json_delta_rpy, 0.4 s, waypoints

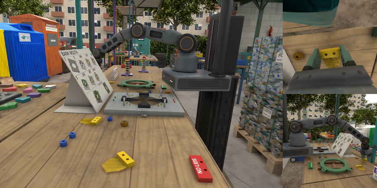R 656 -275 47, 26 -3 -97, -8 -100 1, 55. Base. Camera 485 1105 302, -14 -96 -26, -99 13 3

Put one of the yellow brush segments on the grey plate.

{"arm": {"position": {"x": -74.1, "y": 53.7, "z": 25.1}, "rotation": {"roll": 0.0, "pitch": 0.4, "yaw": 11.4}, "grip": 0.49}}
